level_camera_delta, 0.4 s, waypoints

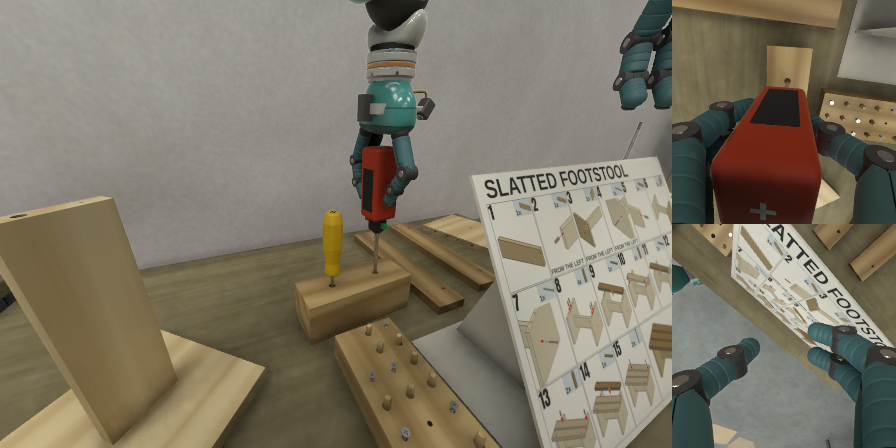R 274 -32 216, 1 100 0, 35 0 94, 39, tips 0 -29 145, 12 27 147, -12 28 147. L 67 93 356, 0 100 7, 46 6 -89, 34, tips 0 23 143, 12 -29 147, -12 -29 147. Base. Head 0 22. Camera 1069, 0 38 93, 100 0 0

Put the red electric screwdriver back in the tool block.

R500499500500501500499t500499500i500501500m500501500 L500533500500499500486t500457472i500539483m500541482 B499500500
